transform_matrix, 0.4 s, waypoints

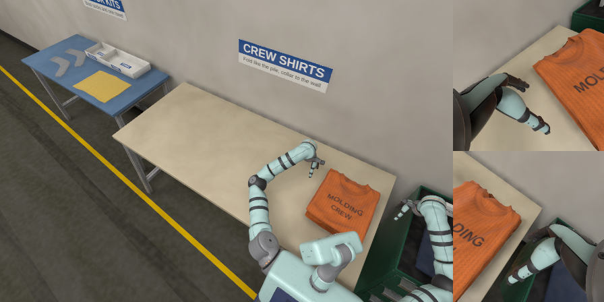R 617 -174 203, -27 25 -93, 96 0 -28, 80, tips 13 -7 104, 17 86 105, 3 86 105. L 614 230 202, -27 -25 -93, -96 -1 28, 80, tips 12 7 104, 18 -86 105, 4 -86 105. Base. Camera -253 105 1317, 50 40 -77, 59 -81 -3
right matrix: 0.070 0.960 -0.271 0.617 0.968 0.000 0.252 -0.174 0.242 -0.280 -0.929 0.203; gripper: 0.080; thumb: 0.013 -0.007 0.104; index: 0.017 0.086 0.105; middle: 0.003 0.086 0.105
left matrix: 0.076 -0.960 -0.269 0.614 -0.969 -0.007 -0.247 0.230 0.236 0.280 -0.931 0.202; gripper: 0.080; thumb: 0.012 0.007 0.104; index: 0.018 -0.086 0.105; middle: 0.004 -0.086 0.105
base: 0.000 0.000 0.000

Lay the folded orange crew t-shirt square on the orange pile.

right matrix: 0.066 0.957 -0.282 0.600 0.971 0.004 0.240 -0.173 0.230 -0.289 -0.929 0.211; thumb: 0.013 -0.007 0.105; index: 0.017 0.085 0.105
left matrix: 0.079 -0.958 -0.276 0.597 -0.970 -0.009 -0.244 0.227 0.231 0.287 -0.930 0.210
